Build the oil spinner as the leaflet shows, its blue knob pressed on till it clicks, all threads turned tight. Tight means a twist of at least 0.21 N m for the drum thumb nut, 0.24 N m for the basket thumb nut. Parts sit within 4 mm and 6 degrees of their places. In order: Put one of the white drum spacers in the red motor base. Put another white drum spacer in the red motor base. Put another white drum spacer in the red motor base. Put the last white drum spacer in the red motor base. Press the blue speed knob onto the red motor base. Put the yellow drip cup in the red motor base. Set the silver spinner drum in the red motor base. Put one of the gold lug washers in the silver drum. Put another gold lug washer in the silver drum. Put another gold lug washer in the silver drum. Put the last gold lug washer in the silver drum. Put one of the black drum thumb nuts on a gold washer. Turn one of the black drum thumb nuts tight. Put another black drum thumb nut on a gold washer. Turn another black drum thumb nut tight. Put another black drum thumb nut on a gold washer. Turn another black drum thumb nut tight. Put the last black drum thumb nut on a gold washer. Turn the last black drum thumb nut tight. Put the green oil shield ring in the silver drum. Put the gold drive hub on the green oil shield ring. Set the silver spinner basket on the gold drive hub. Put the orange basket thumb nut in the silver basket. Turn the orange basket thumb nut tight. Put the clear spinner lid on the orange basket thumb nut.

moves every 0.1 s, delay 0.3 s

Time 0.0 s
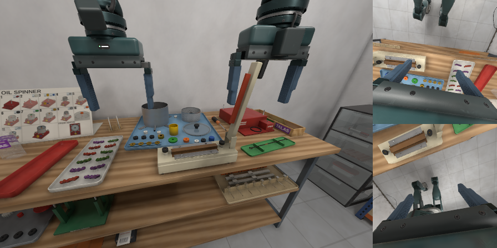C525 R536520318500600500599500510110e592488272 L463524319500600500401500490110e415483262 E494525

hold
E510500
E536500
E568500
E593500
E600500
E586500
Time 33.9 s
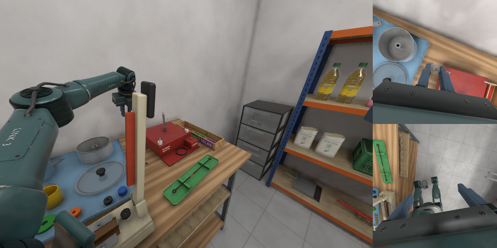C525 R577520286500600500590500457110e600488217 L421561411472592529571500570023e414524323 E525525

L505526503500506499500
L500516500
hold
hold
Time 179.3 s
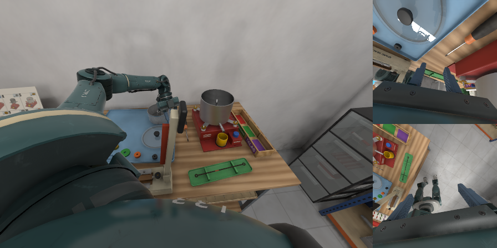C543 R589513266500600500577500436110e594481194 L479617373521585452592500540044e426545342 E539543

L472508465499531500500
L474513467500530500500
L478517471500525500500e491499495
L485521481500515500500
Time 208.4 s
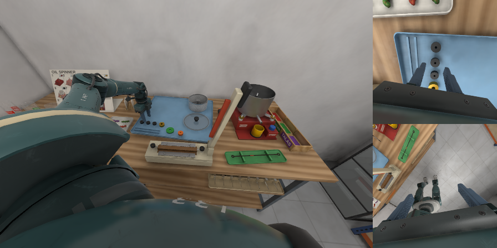C543 R589514266500600500577500436110e594481194 L434636408500600500535500594044e423548340 E539543

L500509500
L501505500500500500460
L500502501500500500460
L500500501500500500460
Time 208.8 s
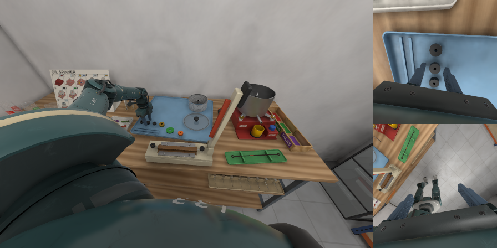C543 R589514266500600500577500436110e594481194 L434644408500600500535500594044e428554342 E539543

L500500500
hold
hold
L500498500
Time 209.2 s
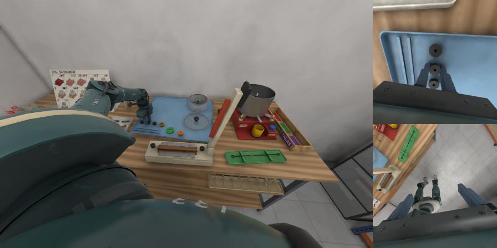C543 R589514266500600500577500436110e594481194 L435645408500600500535500594026e428555342 E539543

L502485499
L505470497
L515460491
L526455485499500500500
Re500500500 L532452482e481476490
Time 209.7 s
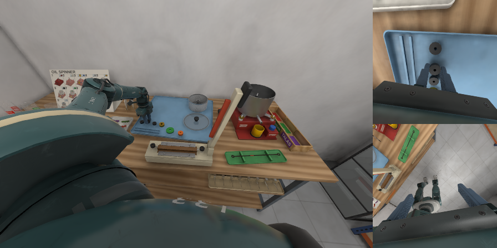C543 R589514266500600500577500436110e594481194 L435640408500600500535500594026e427552341 E539543

L533452481
L534452480
L535452481
L535452481
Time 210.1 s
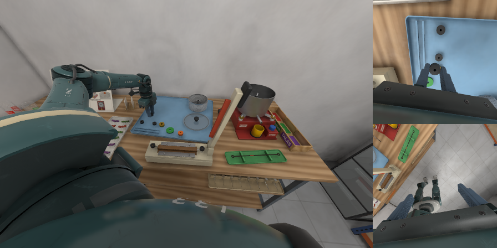C543 R589514266500600500577500436110e594481194 L447620401500600500535500594026e417541337 E539543

L534452481
L535451481
L535452481499501500500
L535452481e514481506
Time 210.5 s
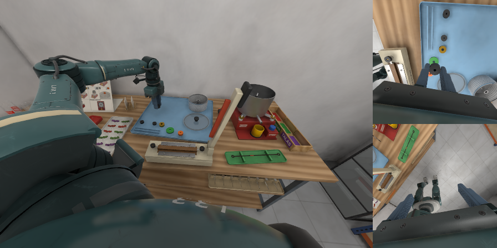C543 R589514266500600500577500436110e594481194 L462598393500600500535500594026e413537335 E539543

L535451481500501500500
L535452481500501500500
L535452481499502499500
L534451481499502499500
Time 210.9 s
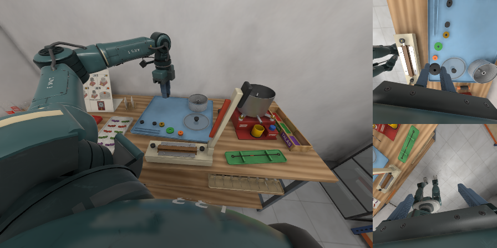C543 R589514266500600500577500436110e594481194 L477576384500600500536500593026e417530337 E539543

L534452482500502500500
L535451481500502500500
L535451481500503500500e532466498
L534453482500503500500e532458490
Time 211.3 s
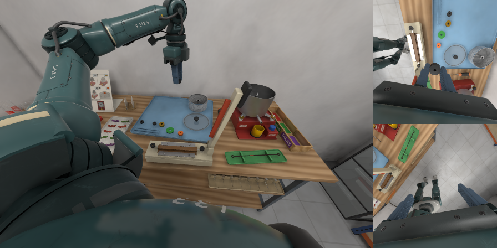C543 R589514266500600500577500436110e594481194 L492555376500600500539500592026e427521340 E539543

L534452481500502500500e534456484
L534452481500502499500e536461483
L533452482500503499500e538466481
L531455483e540471480
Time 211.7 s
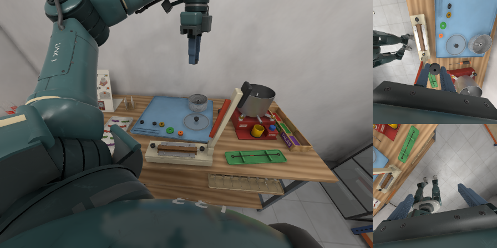C543 R589514266500600500577500436110e594481194 L509530366500600500542501591026e445501336 E539543

L528460484500502500500e539478481
L522469487e533483482
L516479492500501500500e524486482
L508488496e514491488
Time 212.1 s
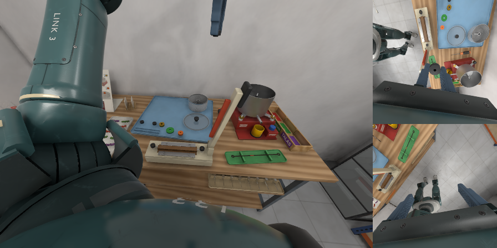C543 R588514266500600500577500436110e594481194 L523510358500600499545501589026e462489328 E539543

hold
hold
hold
hold
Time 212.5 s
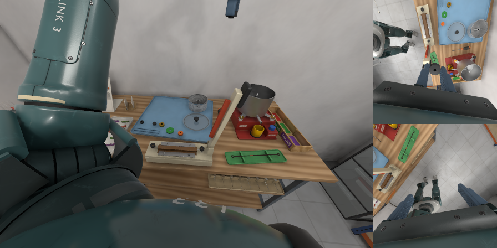C543 R588514266500600500577500436110e594481194 L527505355500600499546501589026e469485323 E539543

hold
B502499499
B508497494
B516493488
B525489482
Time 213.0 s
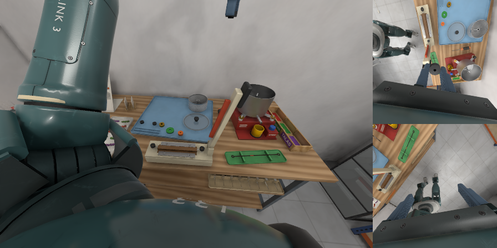C543 R589514266500600500577500436110e595481194 L527505356500600499546500589026e469485323 E539543

B533485476
B539482470
B545479465
B550476462
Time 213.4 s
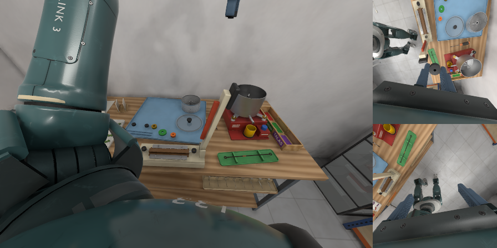C543 R589514266500600501577500436110e593481194 L527505356500600499546500589026e467485322 E539543

B555474459
B559472456
B560471455
B561470453
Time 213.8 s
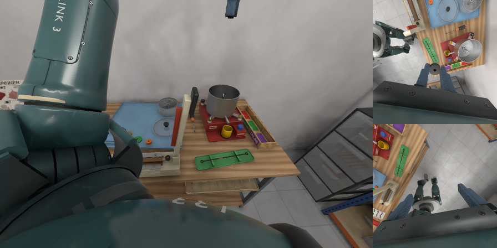C543 R589514266500600501577500436110e592481194 L527505356500600499546500589026e465485321 E539543

B561470454
B559472455
B557473457
B553475460
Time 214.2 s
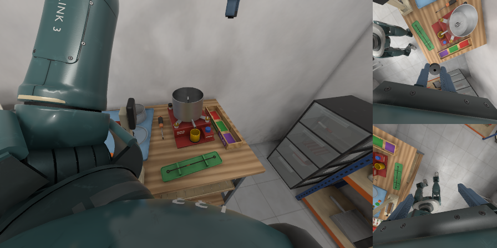C543 R589514266500600500577500436110e594481194 L527505356500600499546501589026e469485323 E539543

B549476463
B543479467
B538483471
B531487477
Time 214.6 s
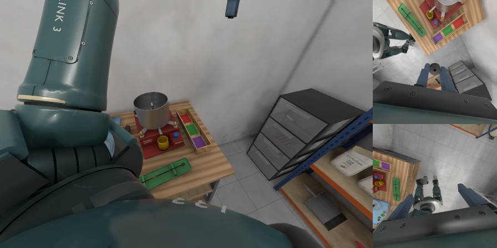C543 R589514266500600500577500436110e592481194 L527505356500600499546501589026e465485321 E539543

B523490482
B515493488
B507497495
hold
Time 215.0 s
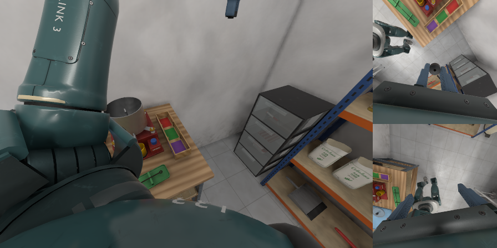C543 R588514266500600500577500436110e593481194 L527505356500600499546501589026e467485322 E539543

hold
hold
hold
hold
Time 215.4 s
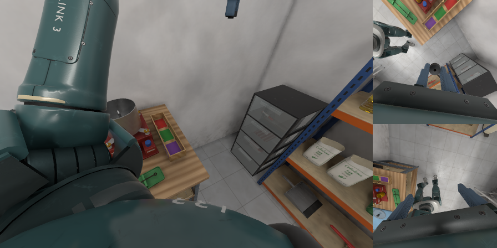C543 R589514266500600500577500436110e595481194 L527505356500600499546501589026e469485323 E539543

hold
hold
L490510506500495500500
L480520512500490500500
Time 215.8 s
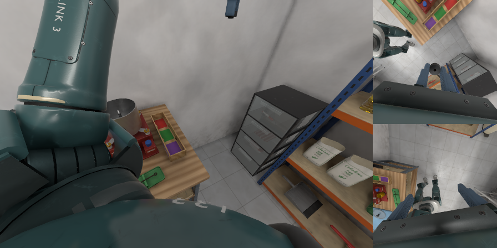C543 R589514266500600500577500436110e594481194 L527505356500600499546501589026e469485323 E539543

L470528518500486500500
L464534522500483500500
L461538523500482500500
L460539524500481500500
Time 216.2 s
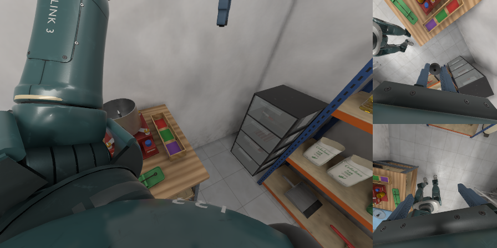C543 R589514266500600500577500436110e594481194 L521511359500600500537500593026e463486325 E539543

L460539524500481500500
L460539524500481501500
L461538524500481501500
L460539524500481500500e470528507
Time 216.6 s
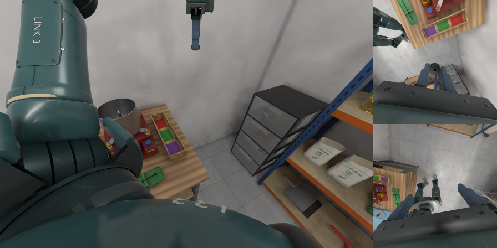C543 R589514266500600500577500436110e595481194 L504528370501600500509500600026e445493330 E539543

L459539524500481500500e471534508
L459540524500482501500e474533505
L460539523500483501500e478530503
L461539523501482500500e479532502
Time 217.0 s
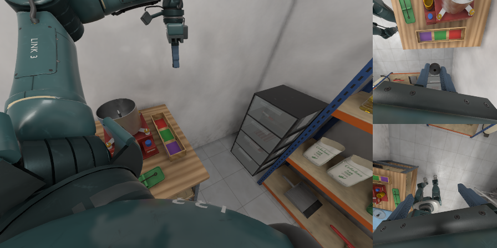C543 R589514266500600501577500436110e594481194 L486545380501600500480501598026e431503333 E539543

L460539523501482500500e482530501
L459539524500483501500e487526500
L460539524500484500500e490522500
L461539523500484500500e493518500
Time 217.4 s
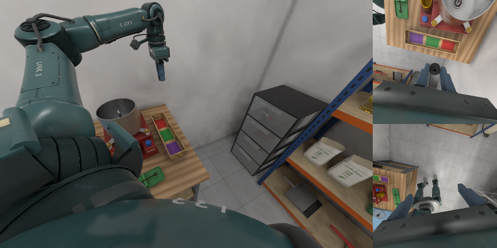C543 R589514266500600501577500436110e595481194 L466564392500600500451500587026e418521335 E539543

L460539523501484501500e496517501
L460538523501484501500
L460538523500484500500
L461538523501485500500
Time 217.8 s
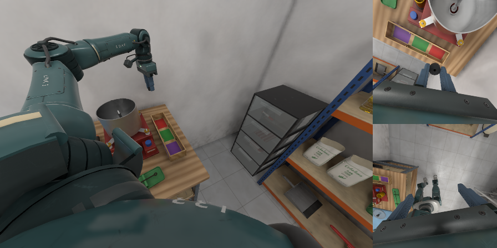C543 R589514266500600501577500436110e595481194 L448582403500600500431500572026e416530335 E539543

L465538520501486500500
L471535517501488500500
L482530511501493501500
L494523505500497501500
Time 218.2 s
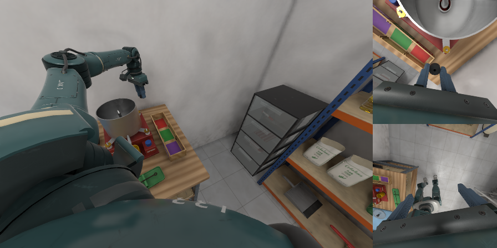C543 R589514266500600501577500436110e595481194 L431599413500600500416501554026e420535339 E539543

L499513502500499500500
hold
hold
hold
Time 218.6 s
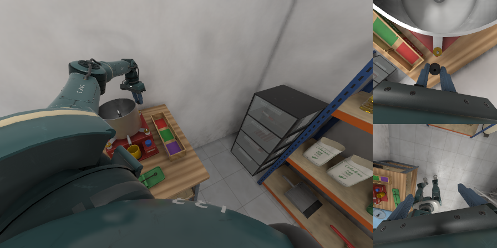C543 R589514266500600500577500436110e594481194 L426610416500600500412500548026e426540342 E539543

hold
hold
L500500499
hold
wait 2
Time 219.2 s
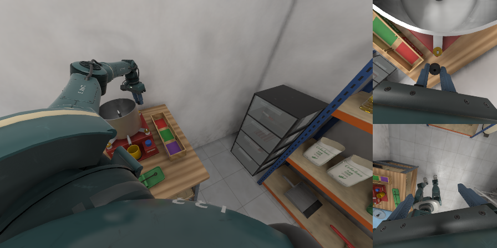C543 R589514266500600500577500436110e594481194 L426610416500600500412500548026e426540342 E539543

L494504491
L489508482
L490510483
L495510490
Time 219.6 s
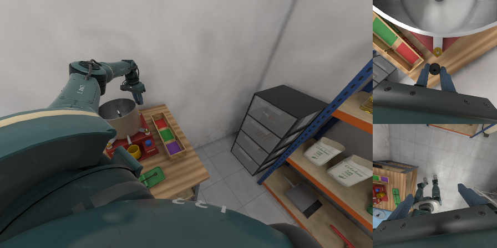C543 R589514266500600500577500436110e594481194 L426610415500600500412500548026e423540341 E539543

L498510496
L499510499
L500509500
L500508500
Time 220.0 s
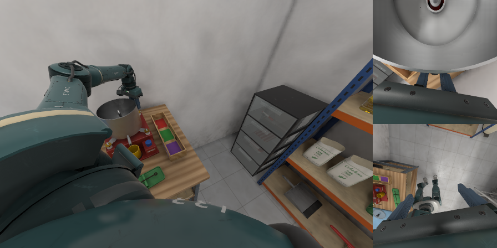C543 R589514266500600500577500436110e595481194 L423614409500600500412500548026e416540337 E539543

hold
hold
L500500500
hold
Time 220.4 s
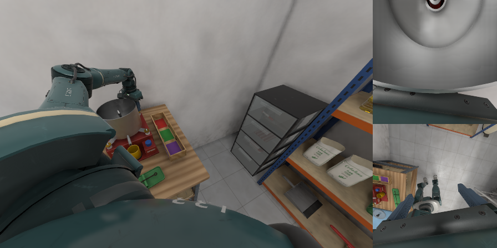C543 R589514266500600500577500436110e595481194 L422618409500600500412500548026e417541337 E539543

hold
L500502500
L500504500500500500510
L500503500500500500505
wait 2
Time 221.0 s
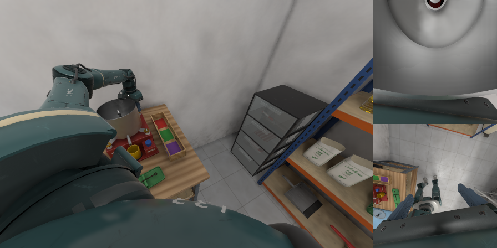C543 R589514266500600500577500436110e594481194 L422619409500600500412500548027e417542337 E539543

L501500501
L502500506
L503500511
L501500510
L496500505
